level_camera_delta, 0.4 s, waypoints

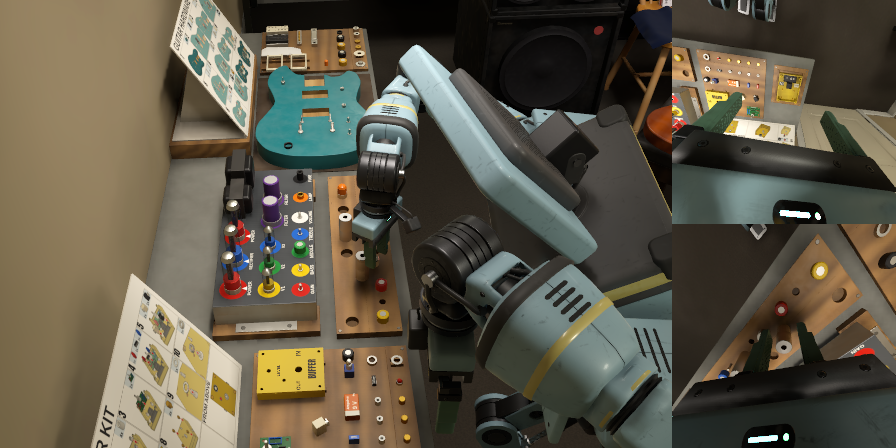R 60 991 1002, 0 100 0, -54 0 -84, 36. L 113 721 511, 0 100 0, -5 0 -100, 110. Base. Camera 1081, -1 67 74, 100 2 0

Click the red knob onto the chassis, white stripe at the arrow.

R511508496500491499500 L500500500 B500500500
